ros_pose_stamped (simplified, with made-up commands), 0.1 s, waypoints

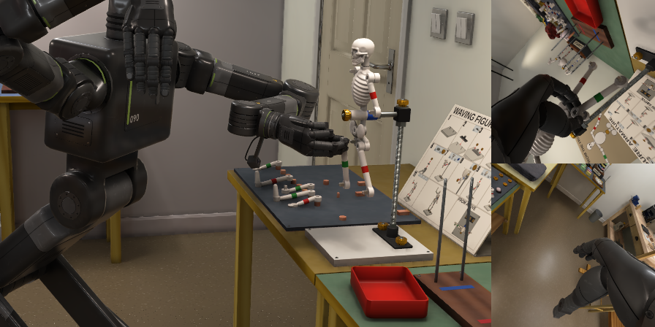R 407 -458 427, 0 1 -100, 50 -86 0, 96, tips 15 -12 123, 21 106 124, 4 106 125, -13 107 122, -28 104 102. L 513 127 230, 80 61 -1, -59 78 19, 13, tips 15 -32 124, 24 -60 125, 7 -60 126, -10 -43 56, -22 -42 51. Base. Camera 1025 -1500 617, -40 88 -25, 91 42 3
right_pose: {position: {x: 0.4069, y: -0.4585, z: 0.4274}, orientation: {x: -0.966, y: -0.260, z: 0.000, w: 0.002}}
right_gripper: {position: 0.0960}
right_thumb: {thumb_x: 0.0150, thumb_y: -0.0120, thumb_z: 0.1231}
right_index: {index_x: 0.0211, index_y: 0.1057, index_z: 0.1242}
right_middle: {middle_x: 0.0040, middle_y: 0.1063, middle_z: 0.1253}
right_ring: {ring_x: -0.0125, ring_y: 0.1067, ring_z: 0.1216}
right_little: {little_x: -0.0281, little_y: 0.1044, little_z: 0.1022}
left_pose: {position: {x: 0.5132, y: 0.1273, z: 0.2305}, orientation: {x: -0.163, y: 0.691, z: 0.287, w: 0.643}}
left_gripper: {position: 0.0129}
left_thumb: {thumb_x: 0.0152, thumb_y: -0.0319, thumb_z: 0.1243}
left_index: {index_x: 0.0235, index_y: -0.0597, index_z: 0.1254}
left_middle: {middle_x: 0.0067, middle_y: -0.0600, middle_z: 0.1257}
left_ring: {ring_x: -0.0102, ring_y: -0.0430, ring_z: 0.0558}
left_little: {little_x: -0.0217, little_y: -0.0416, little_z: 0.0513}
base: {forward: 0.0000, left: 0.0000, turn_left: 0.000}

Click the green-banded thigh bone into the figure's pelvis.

right_pose: {position: {x: 0.4070, y: -0.4575, z: 0.4278}, orientation: {x: -0.965, y: -0.263, z: 0.001, w: -0.001}}
left_pose: {position: {x: 0.5169, y: 0.1306, z: 0.2304}, orientation: {x: -0.161, y: 0.692, z: 0.288, w: 0.642}}
left_gripper: {position: 0.0008}
left_thumb: {thumb_x: 0.0171, thumb_y: -0.0487, thumb_z: 0.1179}
left_index: {index_x: 0.0225, index_y: -0.0507, index_z: 0.1223}
left_middle: {middle_x: 0.0060, middle_y: -0.0505, middle_z: 0.1217}
left_ring: {ring_x: -0.0106, ring_y: -0.0425, ring_z: 0.0559}
left_little: {little_x: -0.0210, little_y: -0.0406, little_z: 0.0521}
